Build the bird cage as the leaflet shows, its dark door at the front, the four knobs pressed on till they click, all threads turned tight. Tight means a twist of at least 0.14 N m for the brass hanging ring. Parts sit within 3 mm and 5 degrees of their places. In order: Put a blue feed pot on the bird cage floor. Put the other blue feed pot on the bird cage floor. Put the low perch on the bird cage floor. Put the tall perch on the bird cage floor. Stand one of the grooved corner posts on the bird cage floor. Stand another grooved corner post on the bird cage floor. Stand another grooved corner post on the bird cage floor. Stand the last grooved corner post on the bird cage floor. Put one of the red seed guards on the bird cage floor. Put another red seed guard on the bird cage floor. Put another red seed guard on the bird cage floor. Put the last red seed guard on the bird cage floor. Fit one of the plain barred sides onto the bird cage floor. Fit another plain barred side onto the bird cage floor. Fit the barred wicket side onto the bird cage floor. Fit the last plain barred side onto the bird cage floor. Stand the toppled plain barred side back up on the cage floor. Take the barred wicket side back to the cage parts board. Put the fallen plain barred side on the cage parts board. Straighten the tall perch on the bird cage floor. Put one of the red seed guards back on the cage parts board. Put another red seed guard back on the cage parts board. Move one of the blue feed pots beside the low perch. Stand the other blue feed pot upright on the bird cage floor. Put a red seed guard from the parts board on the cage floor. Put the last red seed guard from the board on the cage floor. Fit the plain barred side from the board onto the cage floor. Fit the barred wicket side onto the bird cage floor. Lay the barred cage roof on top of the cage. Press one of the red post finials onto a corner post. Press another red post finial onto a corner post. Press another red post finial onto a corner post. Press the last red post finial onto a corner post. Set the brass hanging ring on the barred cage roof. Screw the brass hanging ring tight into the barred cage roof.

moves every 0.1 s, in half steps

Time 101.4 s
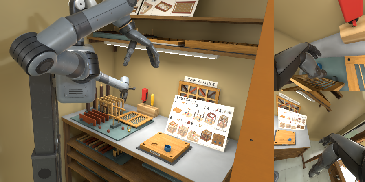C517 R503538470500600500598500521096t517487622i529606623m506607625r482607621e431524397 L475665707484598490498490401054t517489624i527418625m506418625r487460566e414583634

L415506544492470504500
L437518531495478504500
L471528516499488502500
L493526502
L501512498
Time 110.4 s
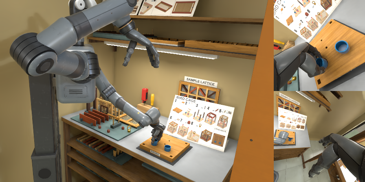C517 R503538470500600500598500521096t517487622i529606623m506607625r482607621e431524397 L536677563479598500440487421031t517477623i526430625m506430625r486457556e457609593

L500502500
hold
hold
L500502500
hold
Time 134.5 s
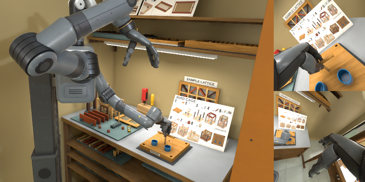C517 R503538469500600500598500521096t517487622i529606623m506607625r482607621e431524397 L554665565512598513440518422008t516466623i524442625m506442625r487458557e456612586

Lt500502500i500499500m500498500
Lt500502500i500498500m500498500
Lt500505500i501493500m500495500r500501502
Lt500508500i501490500m500492500r500501505
Lt500505500i501493499r500502506
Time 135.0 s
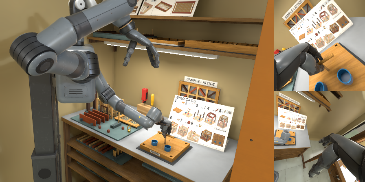C517 R503538470500600500598500521096t517487622i529606623m506607625r482607621e431524397 L554666565511598513440517422020t516472623i525435625m506436625r487459559e456612586

Lr500501506
Li500499500r500501505
hold
L500496500r500500502
L500478500
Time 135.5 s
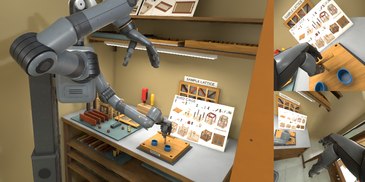C517 R503538470500600500598500521096t517487622i529606623m506607625r482607621e431524397 L554665565511598513440517422026t516475623i525432625m506432625r487460566e456612586

L498458503
L490444513499500502500
L478440526
L460448547498500503500e464502548
L443458567496500505500e445502561
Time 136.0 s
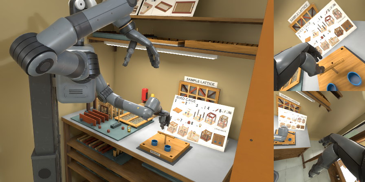C517 R503538469500600500598500521096t517487622i529606623m506607625r482607621e431524397 L549651571510599512440516422026t516475623i525432625m506432625r487460566e451612593

L433468577495500504500e430500560
L429478579496500505500e423496560
L427484578496500505500
L427486578498502503500
L428488576
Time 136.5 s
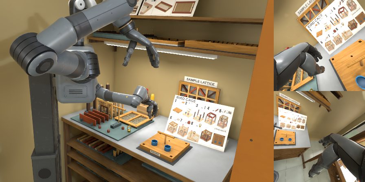C517 R503538470500600500598500521096t517487622i529606623m506607625r482607621e431524397 L529645592507599508439510422026t516474623i525432625m506432625r487460566e430610608

L427490575e411468549
L424492576502502501500
L424494576502504501500
L422498574503504500500
L422498572505504496500
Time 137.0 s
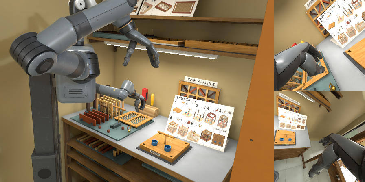C517 R503538470500600500598500521096t517487622i529606623m506607625r482607621e431524397 L509643613507599508437511423026t516474623i525432625m506432625r487460566e403599620

L420498568508504493500e400428518
L418496564510504493500e402422507
L413492560512502491500e401424489
L409490552514498488500e404432468
L410488540517494488500e411446452
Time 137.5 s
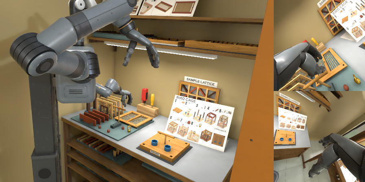C517 R503538470500600500598500521096t517487622i529606623m506607625r482607621e431524397 L485641631516597517436523427026t516474623i525432625m506432625r487460566e375578619

L419490529517492488500e426462442
L448506516512492491500e456488455
L478524506e486510475
L498520503503498500500e499514492
Le500506497
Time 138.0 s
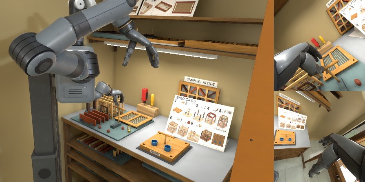C517 R503538469500600500598500521096t517487622i529606623m506607625r482607621e431524397 L474643635521594527441534426026t516475623i525432625m506432625r487460566e365575610

L500502500
hold
hold
hold
hold
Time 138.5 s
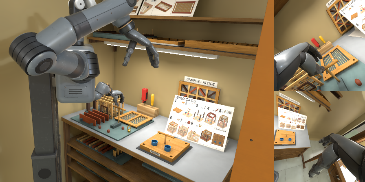C517 R503538469500600500598500521096t517487622i529606623m506607625r482607621e431524397 L473643635520594527441534426026t516475623i525432625m506432625r487460566e365575609

hold
hold
L499518502
L499538502500500497500
L500540500e508522493
